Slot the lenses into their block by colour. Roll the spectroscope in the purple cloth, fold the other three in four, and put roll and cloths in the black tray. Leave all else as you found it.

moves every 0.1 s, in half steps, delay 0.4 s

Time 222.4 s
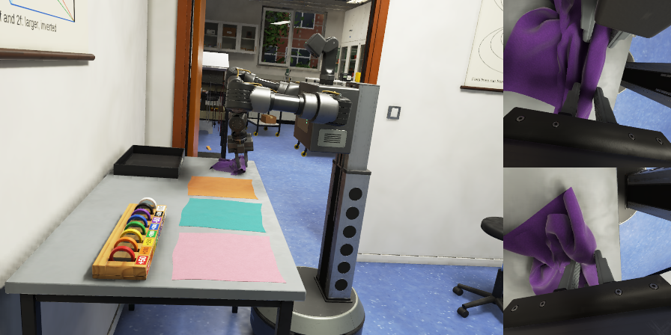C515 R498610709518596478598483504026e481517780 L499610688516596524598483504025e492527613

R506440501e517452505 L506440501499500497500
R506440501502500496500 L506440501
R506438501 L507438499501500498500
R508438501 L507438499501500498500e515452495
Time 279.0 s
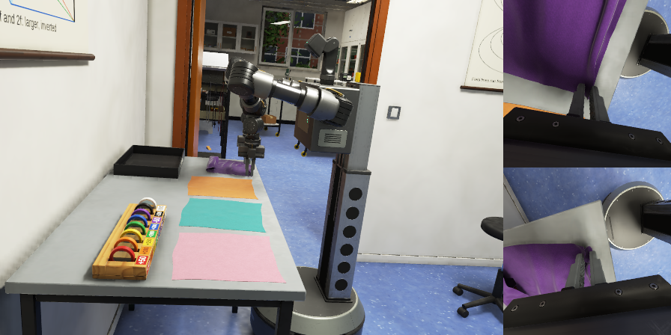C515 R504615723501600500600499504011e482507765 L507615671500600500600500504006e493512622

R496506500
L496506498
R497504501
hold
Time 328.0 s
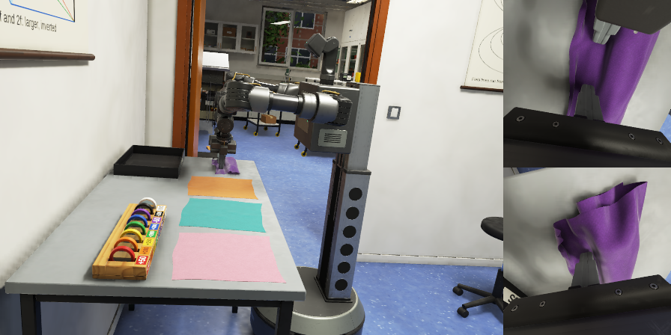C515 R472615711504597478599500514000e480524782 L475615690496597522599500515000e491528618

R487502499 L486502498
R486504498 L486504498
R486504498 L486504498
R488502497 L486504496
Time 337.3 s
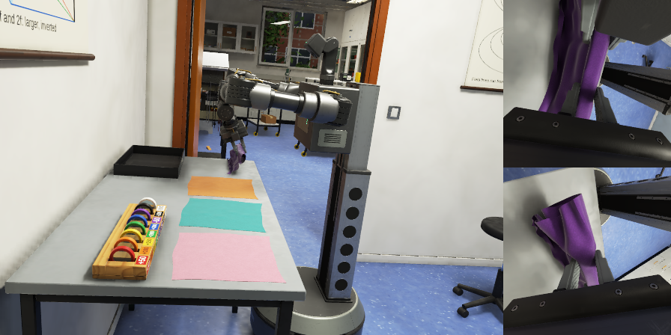C515 R497597711542589481591459508027e481519784 L499597691538589526591458509026e492524615

R568502505501500487500 L568502503500500489500
R568504505501500487500 L568506503500500489500
R561512504502500490500 L562512502500500489500
R551522502501500492500 L552522500501500492500
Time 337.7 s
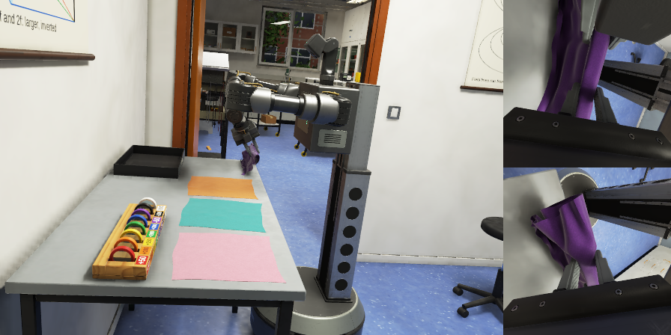C515 R512596712550585482587451508027e481522786 L514596692546585527586450508026e492528612

R538534503 L537534500500500496500
R525542502 L526542500499500497500
R514538502e497524492 L515540500
R508532501 L509532499
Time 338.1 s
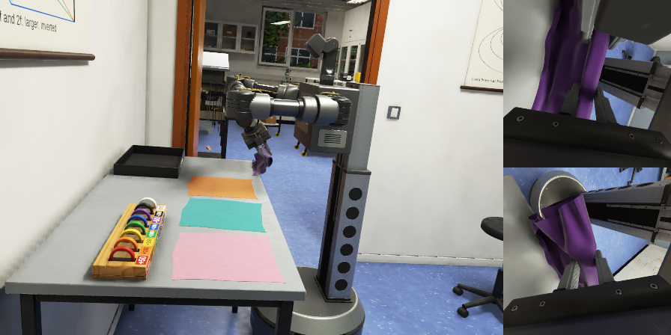C515 R526598713556581483583444508027e480528786 L528598693552581527583444508026e492535611

R502518501 L503518499
hold
hold
R499500502501500498500
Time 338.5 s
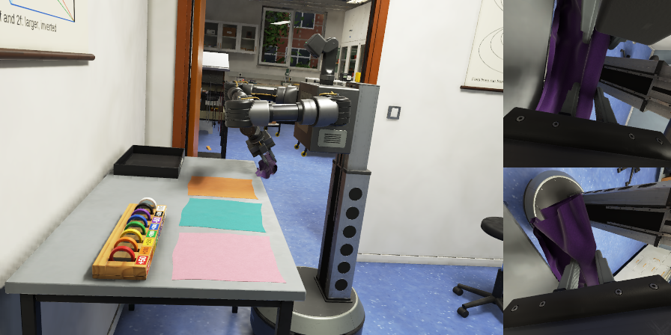C515 R531606713558580483582443508027e480535785 L533606693554580527581442508026e493543612

hold
hold
hold
hold
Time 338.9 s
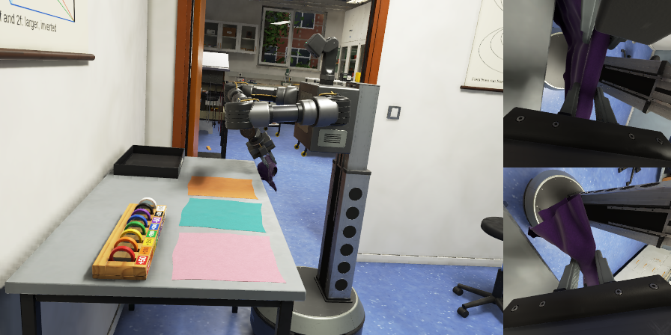C515 R531608713558580483582443508027e480536785 L533608693554580527582443508026e493544612

hold
hold
hold
hold
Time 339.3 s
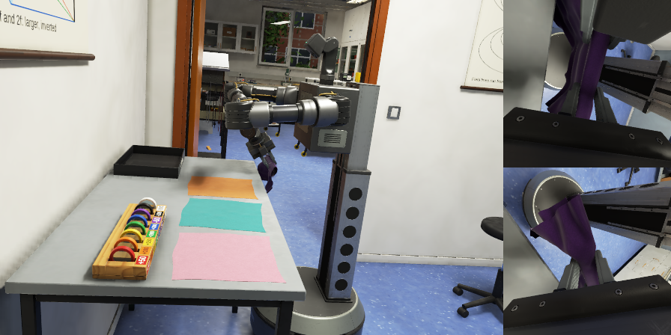C515 R531608713558579483581442508027e480537785 L533608693554580527582443508026e493544612

hold
hold
hold
hold
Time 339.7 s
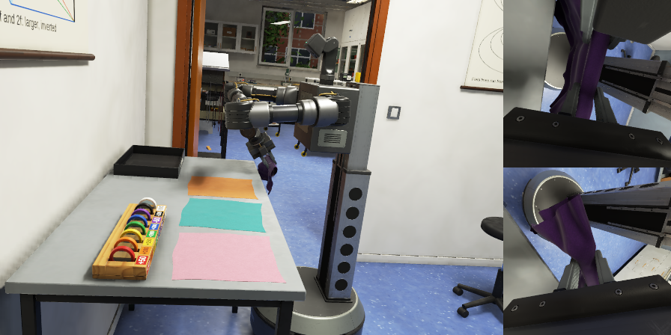C515 R531608713558579483581442508027e480537785 L533608693554580527582443508026e493544612

hold
hold
hold
hold
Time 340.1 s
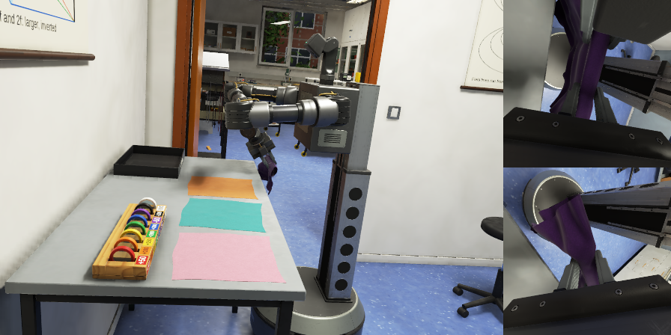C515 R531608713558579483581442508027e480537785 L533608693554580527582443508026e493544612

hold
R498504499 L498506499
R496510500 L496514498
R491516501 L492518499
R485516500501500503500 L486516498
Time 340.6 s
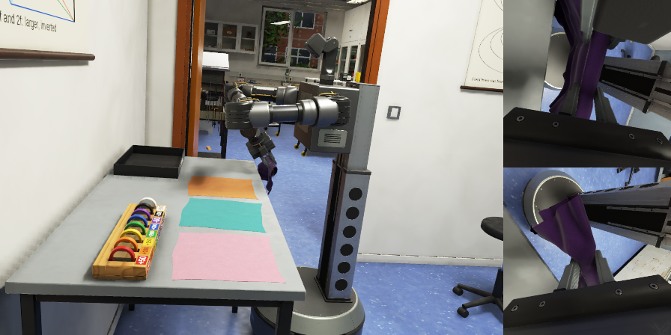C515 R531608713558579483581442508027e480537785 L533608693554580527582443508026e493544612

R481510498 L481510498500498500500
R477504499 L477504497
R474498500 L475500498
R472496499 L472496499499500502500e497478503
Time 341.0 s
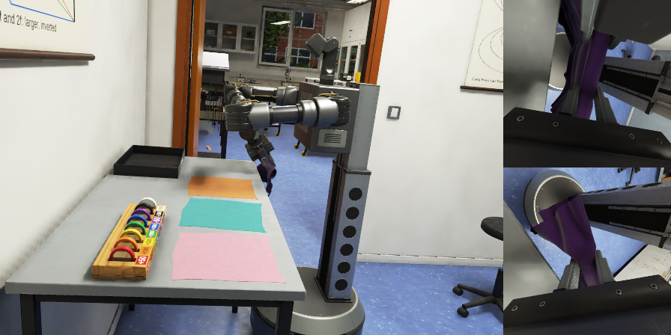C515 R530611713558580483581442508027e480538784 L531611693554580527581443508026e493546612

R472494499499500502500 L472494499e496480505
R472492499498500504500 L470492498498500504500e499484502
R472492499499500506500 L470492498499500506500e497482503
R472494499501500509500 L470494498498500510500
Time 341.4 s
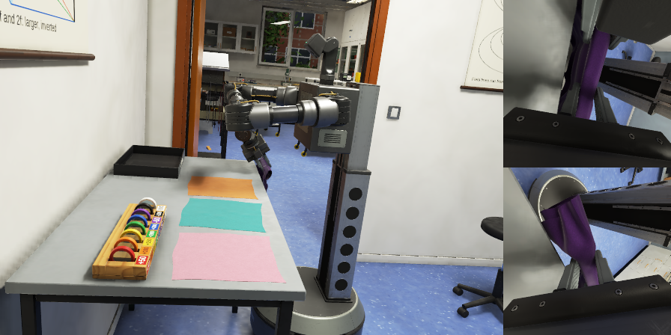C515 R524611712557580483582443508027e480538784 L526611692554580528581442508026e493546612

R470496498500500511500 L470498498499500513500
R470498500499500513500 L468498497499500513500
R470500500498502514500 L468500497498500514500
R470500498497502516500 L468502497497502516500
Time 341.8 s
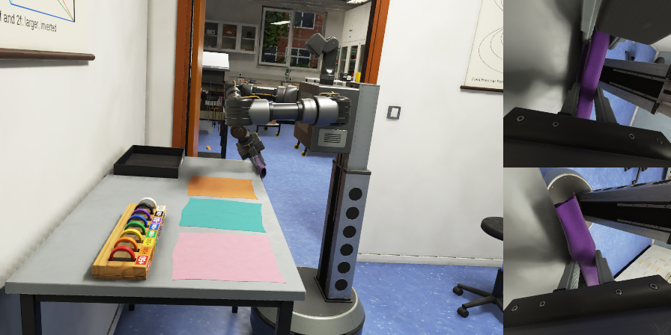C515 R518610712554582483584446508027e480535784 L520610692551582527583445508026e492541612

R470500498499502517500 L468502497497502516500
R470500500500502515500 L468500497498500514500
R468502499500500515500 L468502497497500516500
R468502499499500517500 L468504497497500516500
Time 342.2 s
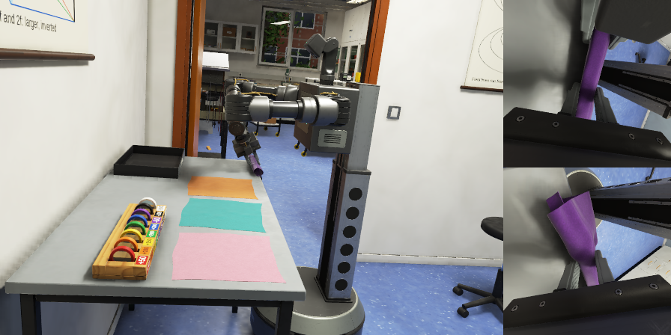C515 R511610712546587481589454508027e480532785 L513610692542587527589454508026e492538613

R468502499499502517500e500482500 L466502499499500517500
R468502499499502517500 L466502499499502517500
R468502497499502517500 L468502497499502517500
R468502497498502519500 L468502497497500518500
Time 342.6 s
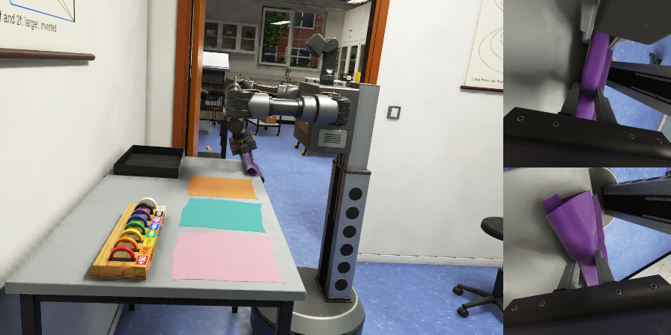C515 R505610712536591481593465508027e480529785 L506610692532591525593465507026e492535614

R468502499498502519500 L468502497498500519500
R470502500499502517500 L468502499499500517500
R470504500499502517500 L468504497499502517500
R468506497499502517500 L467504497497502516500
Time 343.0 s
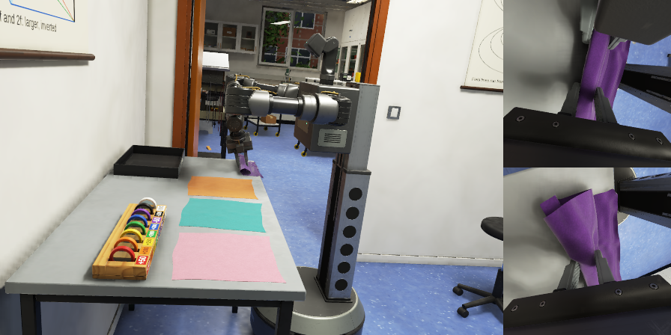C515 R498611711523595480597478507027e480526784 L499611691521595524597477506026e491532615

R470506498497502516500 L468506497497502516500
R472506499498502514500 L473508497498502514500
R478508500500502511500 L478508500500500511500
R485508500 L486506498499500506500
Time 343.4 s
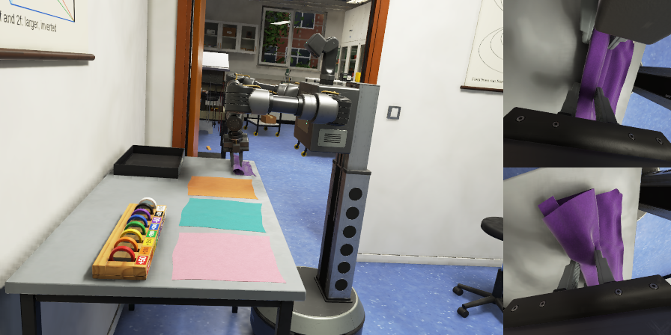C515 R491611711510597479599491506027e480525784 L492612691508597523599490505026e491530616

L492504499e499494497
hold
hold
hold
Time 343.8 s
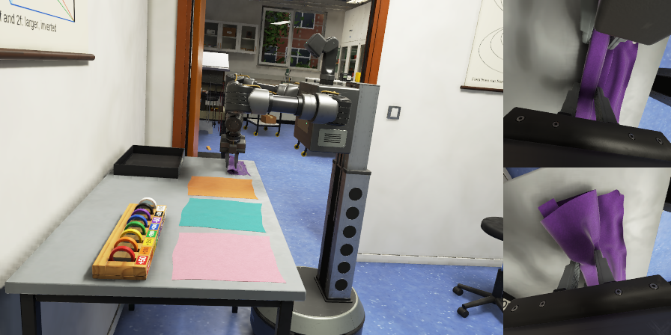C515 R486613711501597478600500505027e480526784 L487613691500597522600499504026e491530617

R500502500500500500510 L500502500500500500510
R500500500500500500504 L501502498500500500505
hold
hold
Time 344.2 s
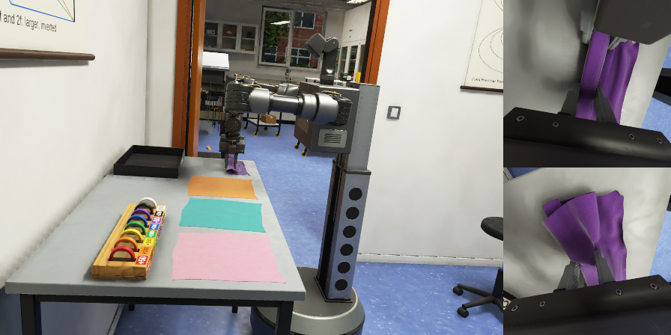C515 R485613711501597478600500505027e480526784 L486614691499597523600500504026e491530617

R500500500
hold
hold
hold
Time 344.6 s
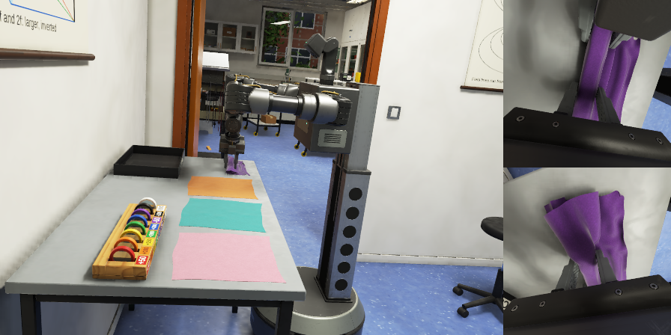C515 R485613711501597478600500505031e480526784 L486614690499597523600500504031e491530616

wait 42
R500500500500500500505 L500498500500500500504
hold
hold
hold
hold
hold
hold
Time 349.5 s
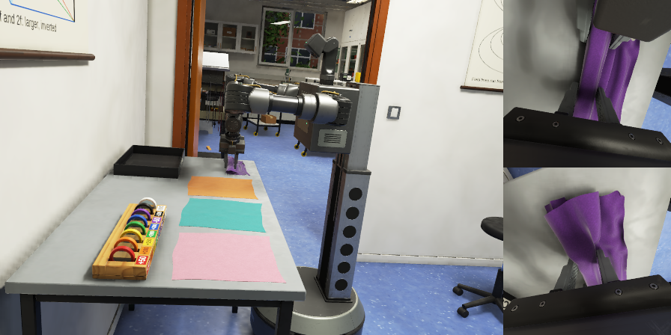C515 R485614711501597478600500505036e480526784 L486614690499597523600500504035e491530617

hold
R502490501 L500490500
R501480503 L501480498
R501470503e504468506 L502470496
R503466503e506466502 L502464494
R506466507504500502500 L506466492496500500500
R508472512508500501495 L514474488487500499495
R515480517517500501500 L522484483481500498500e500452535
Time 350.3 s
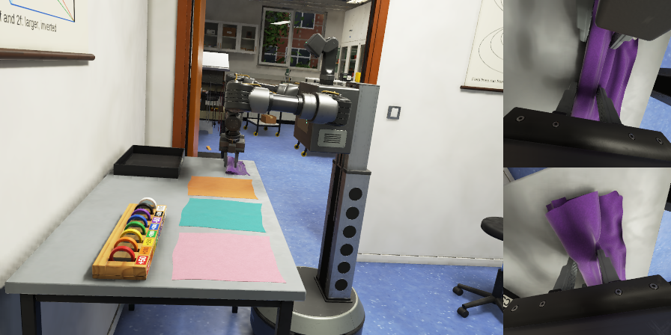C515 R485611711501597478600500505036e480525784 L486612690499597523600500504035e491528616

R521488522522500500500 L528492479477500499500e502446546
R524494521523500501497 L530496476477500499495e503454545
R526498522522500500500e503468458 L529500478480500500500e502466536
R526504520515500500496e502478470 L530506480489500500497e502482520
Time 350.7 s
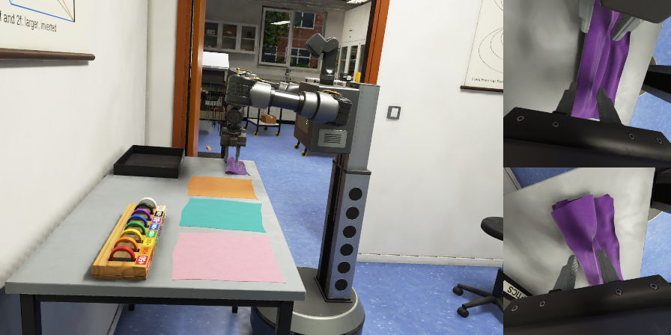C515 R486605713500598480600501504036e481518784 L487605688499598519600500504035e492522617

R525510517e502494486 L529514482494500499495
R522514514e499510497 L526514485
R517514511502500501500 L520512489
R508508506 L511506494
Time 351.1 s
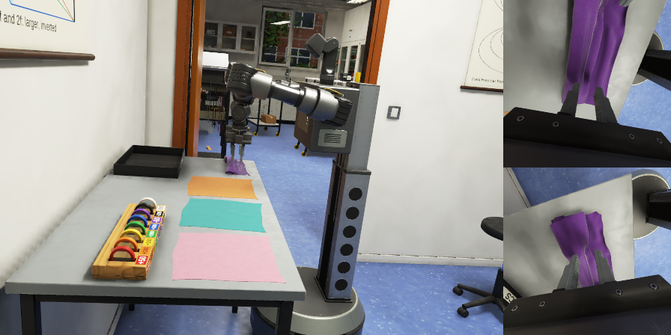C515 R491603717500600496600500505028e481511775 L493604684499600503600501504026e492512625

hold
hold
hold
R502504494 L504506502
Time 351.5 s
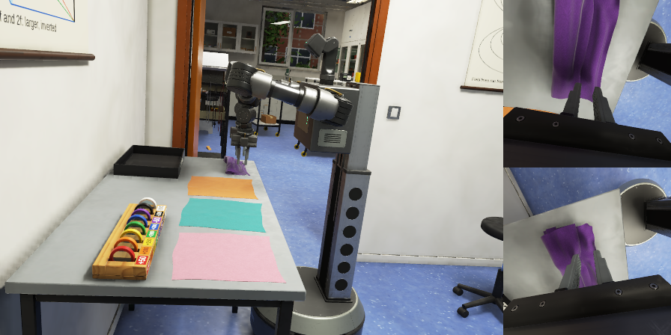C515 R495606720499600500600501504024e481511774 L499606680499600500600501504021e492513625

R503510488500500500497 L506510501501500498503
R503516484 L509514499
R503518482499500497500 L507516499
R503520484 L506520501
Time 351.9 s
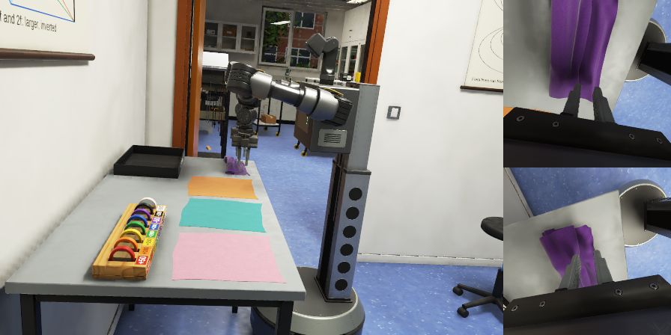C515 R496606721499600500600501504024e481512774 L499607680500600500600500504021e492513625

R502522490 L504520502
R502522496 L502518501
R501518498 L500514500
R500510500 L500508500
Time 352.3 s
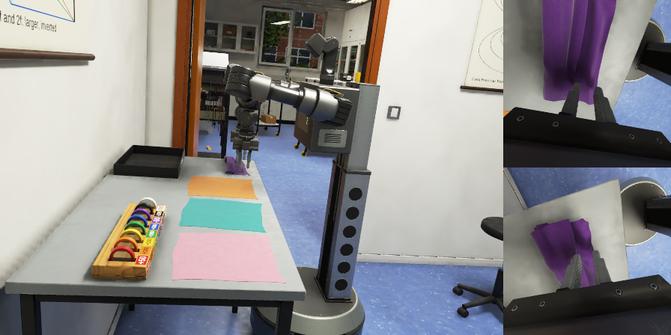C515 R497609717501600500600499504021e480514770 L501610680500600500600500504024e492516625

hold
hold
hold
hold
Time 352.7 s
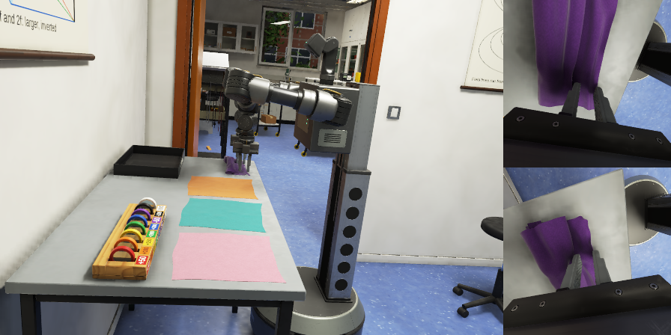C515 R497614716501600500600499504021e479518768 L501614680500600500600500504024e491519626

hold
R500504500 L500506500
R500510500 L500510500
R500510500 L500510500
R500506500 L500506500
R500506500 L500506500500500500497
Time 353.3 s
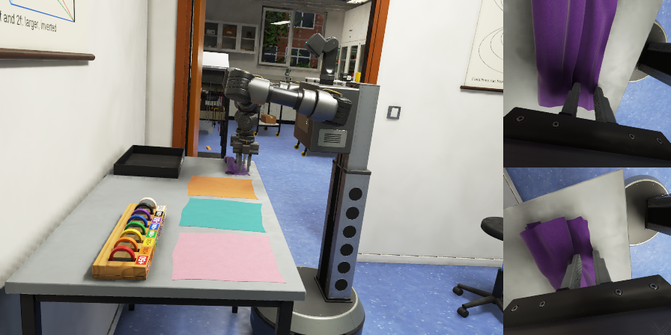C515 R497614716501600500600499504021e479519768 L501614680500600500600500504024e491519626

hold
hold
hold
R500504500
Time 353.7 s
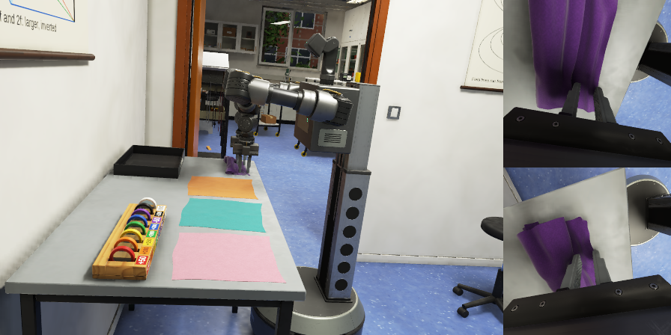C515 R497615716500600500600500504021e479520768 L501615680500600500600500504024e491520626

R500504500500500500496 L498506499500500500497
R498504499 L498504499500500500508
hold
hold
R498504499500500500496 L498504499500500500497
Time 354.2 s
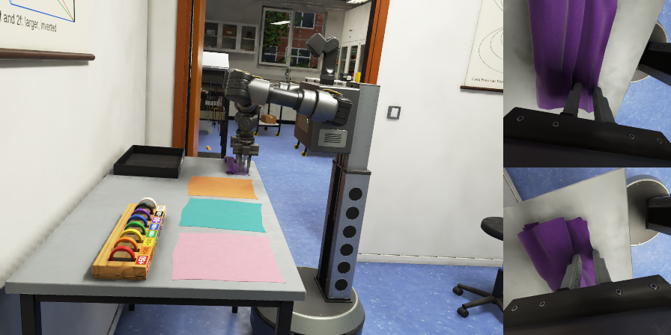C515 R497615716500600500600500504021e479520768 L501615680500600500600500504019e491520626

hold
L496506498
hold
hold
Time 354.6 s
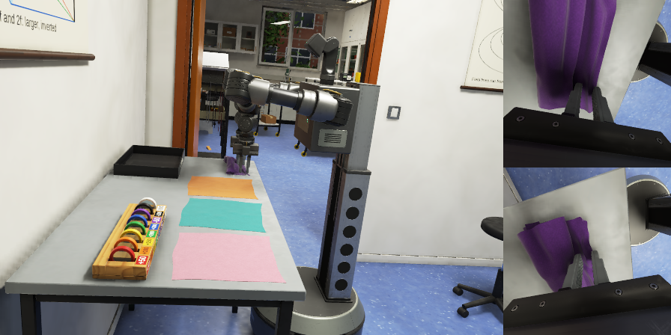C515 R497615716500600500600500504013e479520768 L501615680500600500600500504019e491520626

L498504499
R498506499
L498506499
R498504499
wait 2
L498504499
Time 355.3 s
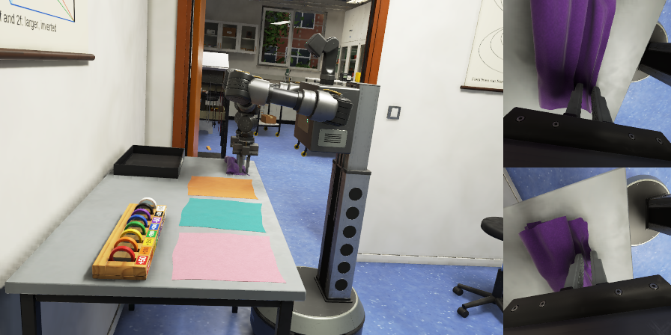C515 R497615716500600500600500505013e479520768 L501615680500600500600500504016e491520626

hold
hold
L498506499
hold
R497506501
hold
hold
R498504499
L498504499
hold
L498506499
hold
R497506501
hold
hold
R498504499
hold
L498504499
hold
R498506499 L498506499
hold
R497504501
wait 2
R498506499 L498504499
hold
L498506499
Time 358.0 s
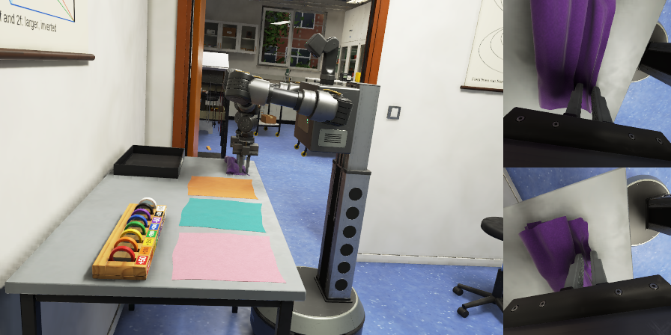C515 R497615716500600500600500505013e479520768 L501615680500600500600500504016e491521626

R498504499
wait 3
R498506499
hold
L498504499
R498504499
L498506499
hold
hold
R498506499500500500496 L498506499500500500496
hold
R496506500 L496506498
R496504500 L496506498500500500497
L498504499500500500494
L498506499
R497506501 L498506499500500500508
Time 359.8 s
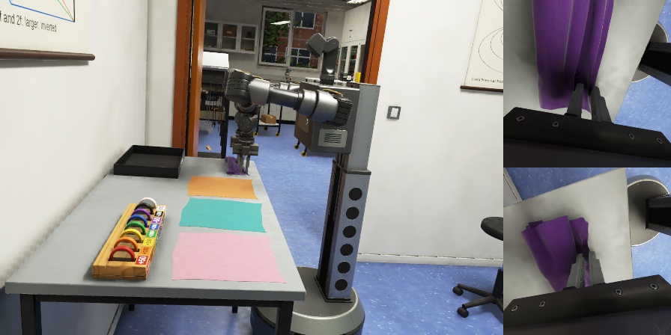C515 R497615716500600500600500505008e479520768 L501615680500600500600500504013e491521626

hold
hold
R497504501
R497504501500502500497 L500506500500500500497
